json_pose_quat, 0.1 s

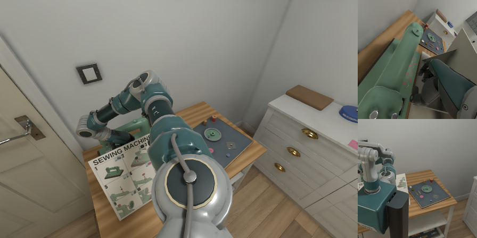R 421 -496 128, 4 5 -100, -82 -57 -6, 20, tips 17 23 106, 17 71 108, 6 44 74, -10 40 66, -22 39 60. Base. Head -80 43. Camera 67 -88 754, 13 -72 -68, -99 -17 0
{"arm": {"position": [0.421, -0.496, 0.128], "rotation": [0.028, -0.886, 0.463, -0.006], "gripper": 0.020, "thumb": [0.017, 0.023, 0.106], "index": [0.017, 0.071, 0.108], "middle": [0.006, 0.044, 0.074], "ring": [-0.010, 0.040, 0.066], "little": [-0.022, 0.039, 0.060]}, "base": [0.000, 0.000, 0.000], "head": [-1.398, 0.745]}

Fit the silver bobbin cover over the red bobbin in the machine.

{"arm": {"position": [0.385, -0.538, 0.128], "rotation": [0.042, -0.868, 0.494, -0.013], "index": [0.016, 0.071, 0.108], "middle": [0.006, 0.044, 0.073], "little": [-0.021, 0.039, 0.059]}, "base": [0.000, 0.000, -0.001]}
